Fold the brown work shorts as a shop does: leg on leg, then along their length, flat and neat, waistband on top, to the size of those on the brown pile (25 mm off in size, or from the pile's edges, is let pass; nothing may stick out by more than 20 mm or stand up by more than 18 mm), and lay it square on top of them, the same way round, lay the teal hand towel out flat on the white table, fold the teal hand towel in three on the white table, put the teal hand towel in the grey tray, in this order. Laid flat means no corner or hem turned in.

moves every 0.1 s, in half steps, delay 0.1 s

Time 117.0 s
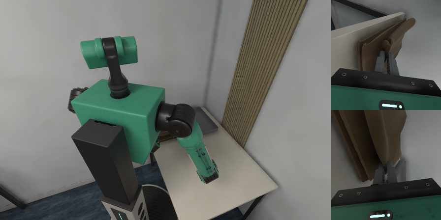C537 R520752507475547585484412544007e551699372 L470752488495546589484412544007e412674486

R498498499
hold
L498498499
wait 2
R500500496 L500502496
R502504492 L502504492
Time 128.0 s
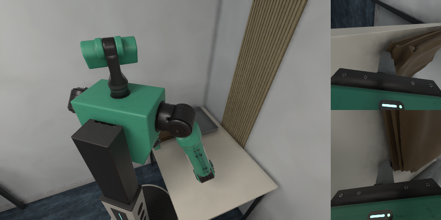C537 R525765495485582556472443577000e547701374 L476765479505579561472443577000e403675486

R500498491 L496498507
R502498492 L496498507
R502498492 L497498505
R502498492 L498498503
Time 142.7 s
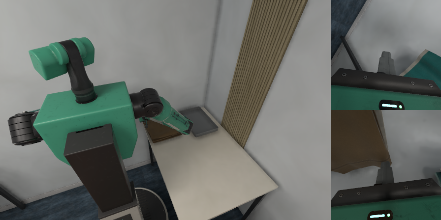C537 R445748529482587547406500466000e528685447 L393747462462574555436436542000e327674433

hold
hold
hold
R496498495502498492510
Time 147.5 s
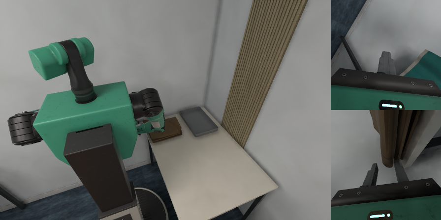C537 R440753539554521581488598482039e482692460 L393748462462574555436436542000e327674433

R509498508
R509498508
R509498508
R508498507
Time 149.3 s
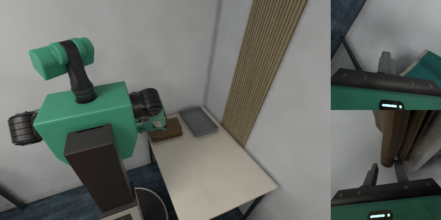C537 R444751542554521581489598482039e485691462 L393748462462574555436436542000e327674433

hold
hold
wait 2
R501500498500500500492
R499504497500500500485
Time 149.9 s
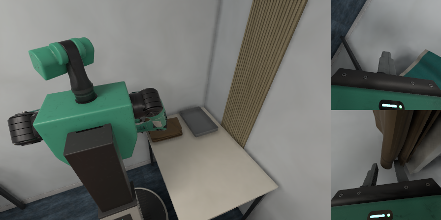C537 R445751543554521581489598482039e486690462 L393747462462574555436436542000e327674433

R499506497
R500506496500500500493
R498506495
R497506496502500501492
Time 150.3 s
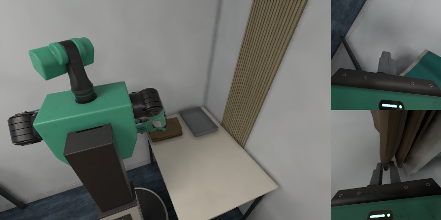C537 R445753543554521581488598482017e485691461 L393748462462574555436436542000e327674433

R497508496502500501492
R499508497500500500495
R499504497
hold
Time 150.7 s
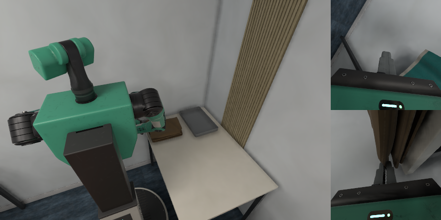C537 R445755543554521581488598483004e483691461 L393748462462574555436436542000e327674433

hold
hold
hold
R501498498
hold
hold
R501498498
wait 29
R501492498500500500510
R502488501500500500520
R502488501
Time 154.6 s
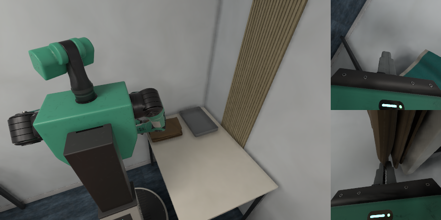C537 R445755543554521581488598483013e484691461 L393748462462574555436436542000e327674433

R502492501500500500512
R502486501
R500492500
R494492494
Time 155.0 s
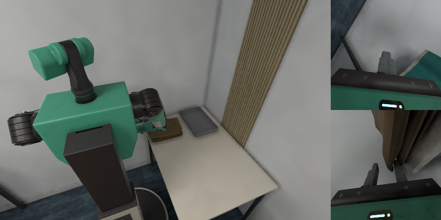C537 R445752543554521581488598483036e485691461 L393748462462574555436436542000e327674433

R484494487
R481496480
R481496476500500500503
R483498470
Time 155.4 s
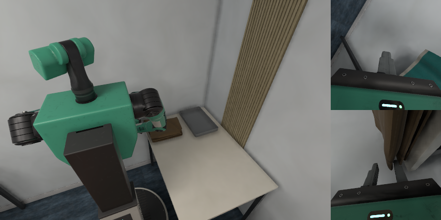C537 R443752541554521581488598483036e484691461 L393747462462574555436436542000e327674433

R485498466
R490498460
R497496457
R504498461e512504491
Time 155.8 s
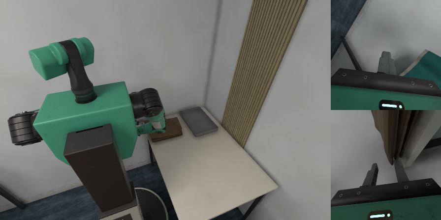C537 R440751534554521581488598482039e484693458 L393748462462574555436436542000e327674433

R507498467e515502494
R510500474e513502493
R512500479
R512498486
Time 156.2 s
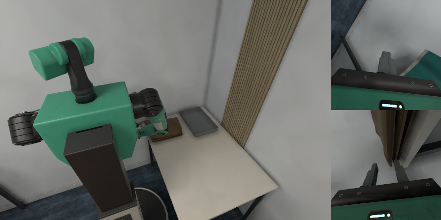C537 R441752527554521581488598482039e488694456 L393748462462574555436436542000e327674433

R510500490
R507498492
hold
hold
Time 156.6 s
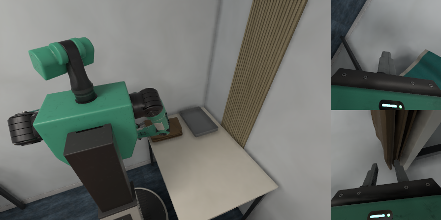C537 R443752524554521581488598482039e490694455 L393748462462574555436436542000e327674433

hold
R502492501503500499489
R504488500506500497475
R507486499507500495500
R509486500507500495484
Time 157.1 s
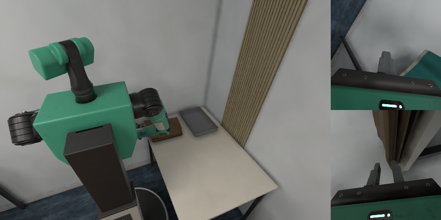C537 R444751525555519582489598484016e491694455 L393748462462574555436436542000e327674433

R510488503506500497500
R511492504505500496500
R516496504504500497500
R518498505
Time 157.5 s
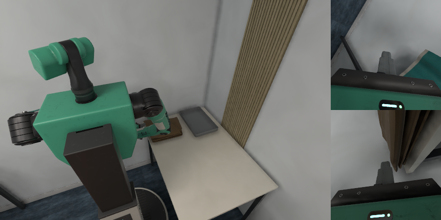C537 R446749526555513582492599489000e492693455 L393747462462574555436436542000e327674433

R518500505
R514502503
R508508502
R504510500
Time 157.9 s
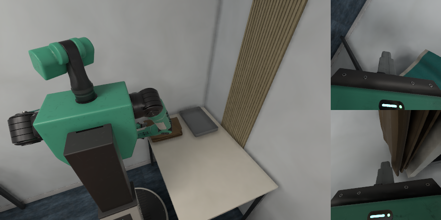C537 R449749527555513582493599490000e494693456 L393747462462574555436436542000e327674433

R503512499
R501516498
R499514497
R499512497
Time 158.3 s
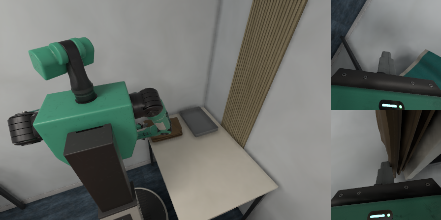C537 R450752527555513582493599490000e493694455 L393748462462574555436436542000e327674433

R501510498
R501510498
R501508498
R499506497
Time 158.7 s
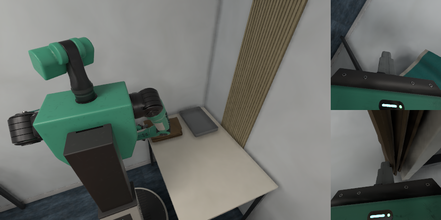C537 R450755527555513582493599490000e491694454 L393747462462574555436436542000e327674433

hold
R501504498
hold
hold
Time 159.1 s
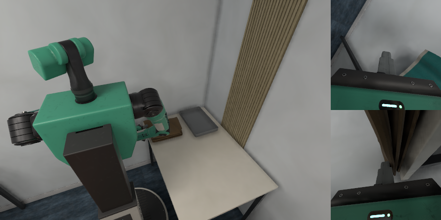C537 R450756527555512582493599490000e490694454 L393747461462574555436436542000e327674433

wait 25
R501492498
R501482498
R499476497500500500500
R498472495
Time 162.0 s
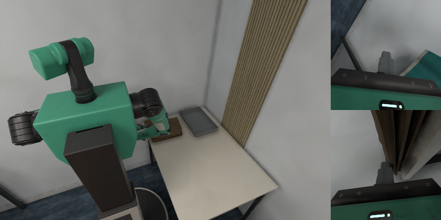C537 R450753527555513582493599490000e492694454 L393748462462574555436436542000e327674433

R498472487
R497476480e513496505
R500482470
R506488464
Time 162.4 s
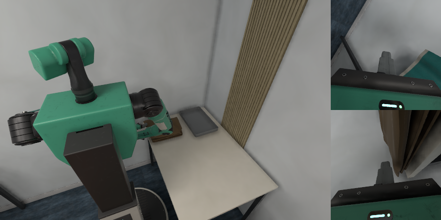C537 R450748524555513583493599490000e495693455 L393748462462574555436436542000e327674433

R513494461
R518498464
R520500468
R519502470
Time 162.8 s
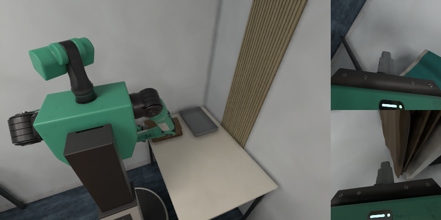C537 R453748517555513583493599490000e500694452 L393747462462574555436436542000e327674433

R512502482
R504500493
hold
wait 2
R501502498500498500500
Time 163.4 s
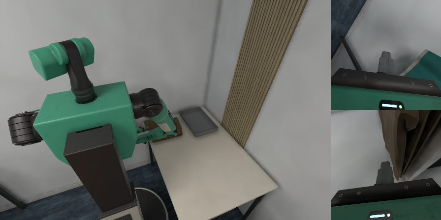C537 R455748514555512582493599490000e503694450 L393748462462574555436436542000e327674433

R503508499
R504512500500496500500
R503512499
R503514499500498500500
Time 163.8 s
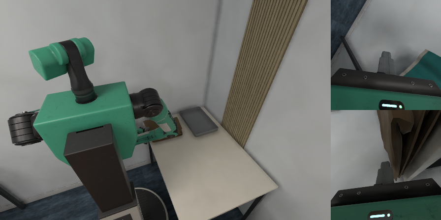C537 R456750514553512584493599490000e503694450 L393747462462574555436436542000e327674433

R501516498500498500500
R501514498500498500500
R499514497
R498512499
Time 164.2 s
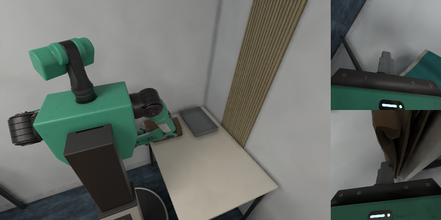C537 R456754514552512584493599489000e502695449 L393747462462574555436436542000e327674433

R498512499
hold
hold
hold
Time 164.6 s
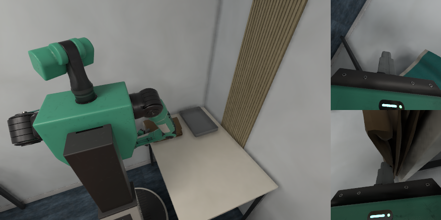C537 R456756514552512584494599490000e501695448 L393747462462574555436436542000e327674433

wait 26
R501494498
R501484498e509492509
R500478500
R498474499
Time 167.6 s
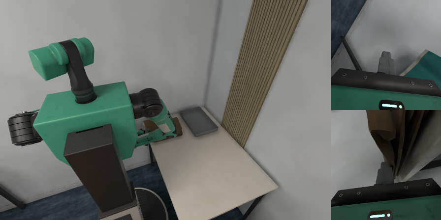C537 R456754514552512584493599489000e502695449 L393747462462574555436436542000e327674433

R501476494500496500500
R505480487500492500500
R509484471500488500500
R514484458501486498500
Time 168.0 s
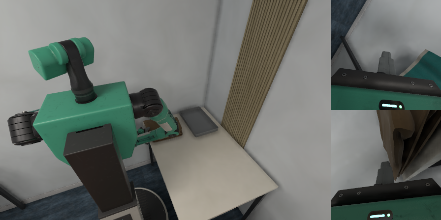C537 R456750513550513586493599489000e506693450 L393747462462574555436436542000e327674433

R518488451501486498500
R517492452502488501500
R509496471
R501498489
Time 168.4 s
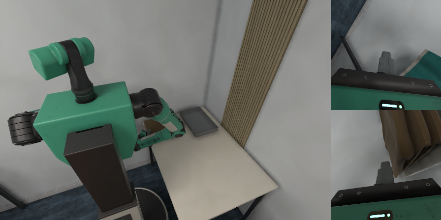C537 R460747503541513590495599488000e516691447 L393747462462574555436436542000e327674433

hold
hold
R501504498
R502510497
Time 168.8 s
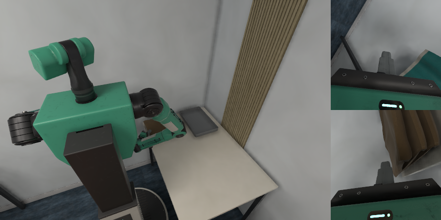C537 R460747502540512591495599489000e517691446 L393748462462574555436436542000e327674433

R500514496
R499514497
R499516497
R499516497
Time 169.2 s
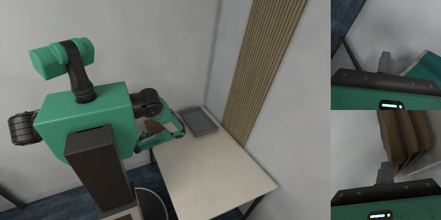C537 R460751502540512591495599489000e515692445 L393747462462574555436436542000e327674433

R499514497
R499512497
R499512497
R501510498
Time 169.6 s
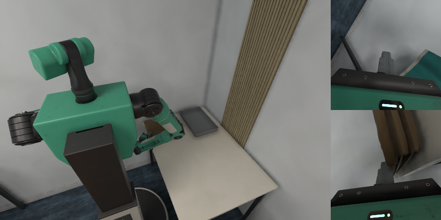C537 R460754502540512591495599489000e514693444 L393747462462574555436436542000e327674433

R503508499
hold
hold
hold
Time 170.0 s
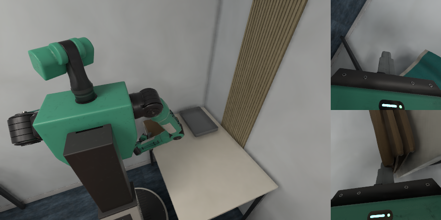C537 R460755502540512591495599489000e513693444 L393748462462574555436436542000e327674433

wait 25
R501494498
R501486498
R503480499
R501476498500498500500
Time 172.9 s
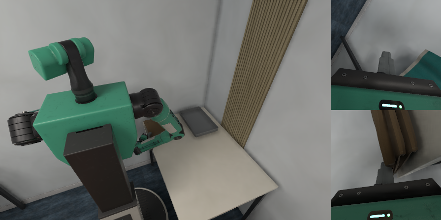C537 R460754502540512591495599489000e514693444 L393748462462574555436436542000e327674433

R500476496500496500500
R501478489500492500500
R508480477500488500500
R513482464500486500500
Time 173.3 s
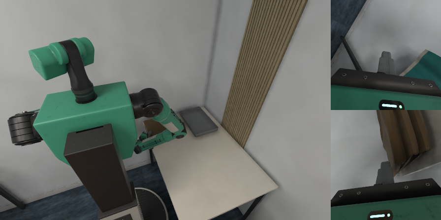C537 R461749501537513592495599488000e518691445 L393747462462574555436436542000e327674433

R517484457501486498500
R516486459503488499500
R510492474
R503498490500498500500
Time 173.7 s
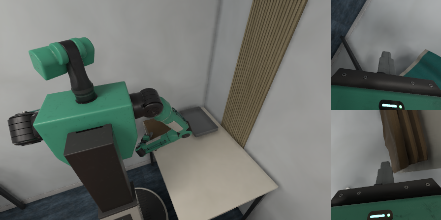C537 R464746493528512595496599488000e526687443 L393747462462574555436436542000e327674433

hold
hold
hold
hold
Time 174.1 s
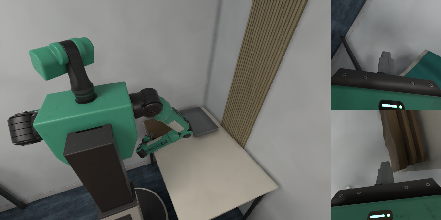C537 R465746492527513596496599488000e527687442 L393748462462574555436436542000e327674433

R502506501
R505516503
R506520501
R506520501
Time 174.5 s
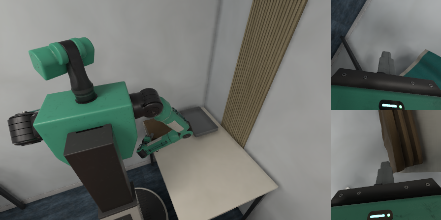C537 R466749492527512596496599488000e527687442 L393747462462574555436436542000e327674433

R504518500
R503514499
R501512498
R499508497
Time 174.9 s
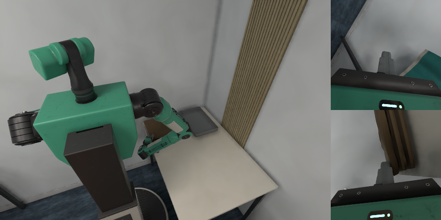C537 R466753493527512596496599488000e525688441 L393747462462574555436436542000e327674433

R499506497
R499504497
hold
hold
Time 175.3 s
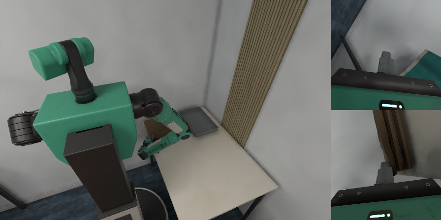C537 R466754493527512596496599488000e524689441 L393748462462574555436436542000e327674433

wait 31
R501498498
R501492498
R501488498
R499482497
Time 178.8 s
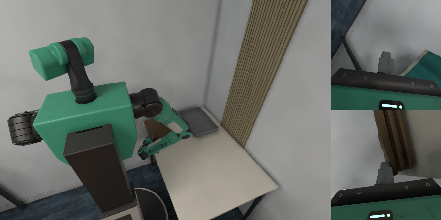C537 R466753493527513595496599488000e525689441 L393748462462574555436436542000e327674433

R500478496500498500500e510490510
R505478491500494500500e516486512
R510478483500490500500
R517478473500488500500
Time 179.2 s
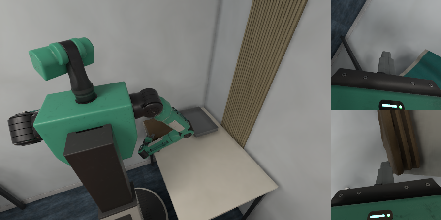C537 R467749492524513596497599488000e528687442 L393748462462574555436436542000e327674433

R523480467501490498500
R522482469503492499500
R512490479
R502494492500498500500
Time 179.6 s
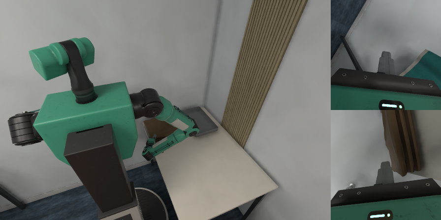C537 R472745485517512598498599488000e535682441 L393747462462574555436436542000e327674433

hold
hold
hold
hold
R502492513495500502500
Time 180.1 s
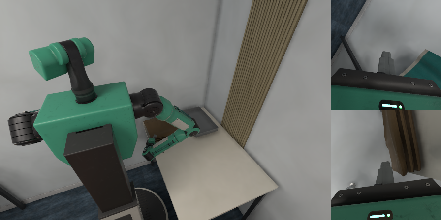C537 R472745485517513598498599488000e536681441 L393747462462574555436436542000e327674433

R502486529487500502500
R505482537482500504500
R506482538480500503500
R508482543478500502500
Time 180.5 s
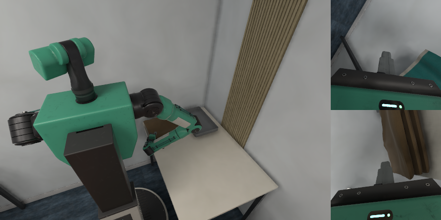C537 R473742492516523596496597477000e540677444 L393748462462574555436436542000e327674433

R508482548477500503500e524458532
R508484551476498505500e523456533
R507486552476498505500e521456528
R508488555475500504500e519458527
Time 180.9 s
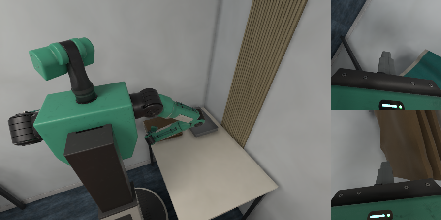C537 R475739503515540591493592461000e545669450 L393748462462574555436436542000e327674433

R511490559473500503500
R512494560472498505500
R512494564472498505500
R515498568475500504500
